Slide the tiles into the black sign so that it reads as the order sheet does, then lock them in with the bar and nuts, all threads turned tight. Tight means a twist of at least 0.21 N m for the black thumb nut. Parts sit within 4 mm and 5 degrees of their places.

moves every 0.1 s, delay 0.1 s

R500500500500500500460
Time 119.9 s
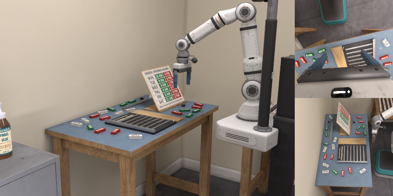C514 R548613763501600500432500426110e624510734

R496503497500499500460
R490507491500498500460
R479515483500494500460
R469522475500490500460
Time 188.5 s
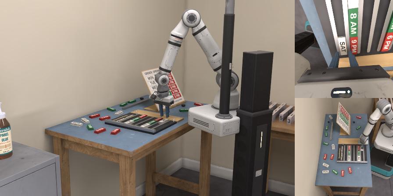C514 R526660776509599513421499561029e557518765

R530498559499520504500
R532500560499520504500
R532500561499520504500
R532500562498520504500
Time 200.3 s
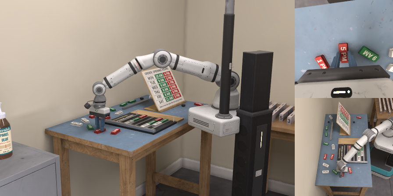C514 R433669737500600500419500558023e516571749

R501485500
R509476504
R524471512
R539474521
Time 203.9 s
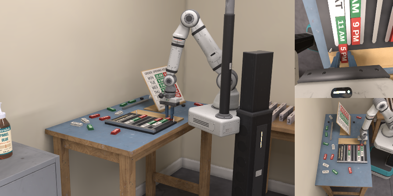C514 R532666783501600500417501556023e558519776

R488500481499500500500
R488500480
R487500481
R488500482
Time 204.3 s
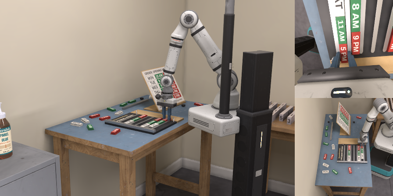C514 R527666775501600499417501556023e555520771

R490500484
R492500487
hold
R498500497
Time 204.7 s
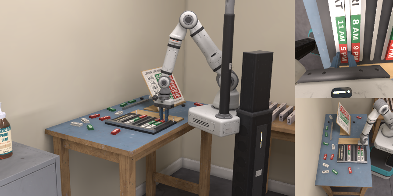C514 R524666771501600500417501556023e554520768

R498500497499500501500
hold
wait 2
R498500497499500501510
R498500497499500501506
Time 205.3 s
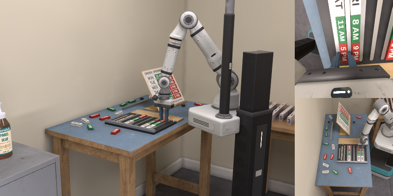C514 R524666771501600500417501556023e554520768

hold
R500500499
R501496501
R500490501
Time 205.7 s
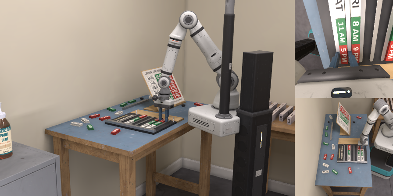C514 R523667770500600499417501556029e554521768

R500483500
R500477500
R501477500
R500481500
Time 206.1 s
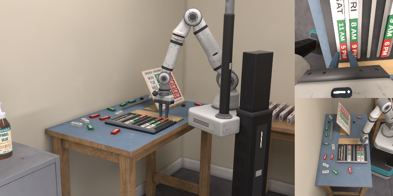C514 R523659770500600499417500556029e560517767

R500489500
R500495500
hold
hold
